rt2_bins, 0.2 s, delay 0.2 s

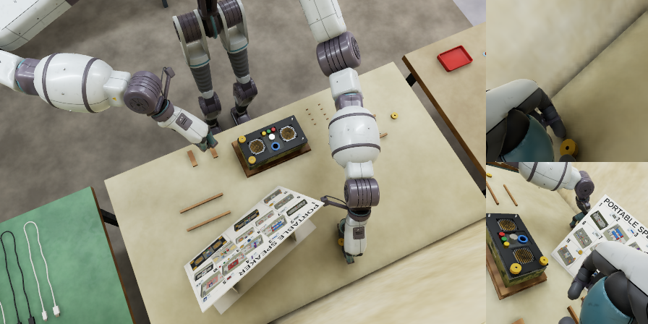R 439 -238 193, -1 0 -100, 83 55 -1, 15, tips 24 34 133, 26 83 135, 9 55 92. L 902 71 7, 0 0 -100, -96 27 0, 14, tips 24 -34 133, 26 -83 135, 8 -54 93. Base. Camera 861 -262 1185, -29 12 -95, 41 91 -1

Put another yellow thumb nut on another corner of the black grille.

0 128 128 128 128 128 128 224 128 128 128 128 128 128 128 128 128 128 128 128 128 128 128 223 128 128 128 128 128 128 128 128 128 128 128 128
